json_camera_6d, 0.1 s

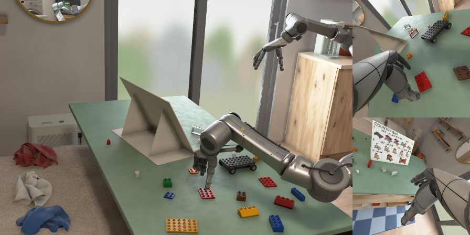R 441 -237 1920, -5 94 34, -99 -10 11, 104, tips 9 -10 133, 25 112 135, 6 113 135, -11 113 131. L 103 214 1417, -6 94 34, 19 35 -92, 50, tips 11 -5 134, 16 -97 135, 7 -47 80, -11 -43 71. Base. Camera 749, 6 -94 -34
{"right": {"position": [0.441, -0.237, 1.920], "rotation": [-0.134, 0.334, -0.933, -0.989, -0.096, 0.108], "gripper": 0.104, "thumb": [0.009, -0.010, 0.133], "index": [0.025, 0.112, 0.135], "middle": [0.006, 0.113, 0.135], "ring": [-0.011, 0.113, 0.131]}, "left": {"position": [0.103, 0.214, 1.417], "rotation": [0.979, -0.012, 0.202, 0.194, 0.348, -0.917], "gripper": 0.050, "thumb": [0.011, -0.005, 0.134], "index": [0.016, -0.097, 0.135], "middle": [0.007, -0.047, 0.080], "ring": [-0.011, -0.043, 0.071]}, "base": [0.000, 0.000, 0.000]}

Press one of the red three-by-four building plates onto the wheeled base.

{"right": {"position": [0.441, -0.237, 1.920], "rotation": [-0.134, 0.334, -0.933, -0.990, -0.096, 0.108], "gripper": 0.104, "thumb": [0.009, -0.010, 0.133], "index": [0.025, 0.112, 0.135], "middle": [0.007, 0.113, 0.135], "ring": [-0.011, 0.113, 0.131]}, "left": {"position": [0.102, 0.244, 1.431], "rotation": [0.982, -0.007, 0.190, 0.181, 0.351, -0.919], "gripper": 0.050, "thumb": [0.011, -0.006, 0.134], "index": [0.016, -0.097, 0.135], "middle": [0.007, -0.047, 0.080], "ring": [-0.011, -0.043, 0.071]}, "base": [0.000, 0.000, 0.000]}
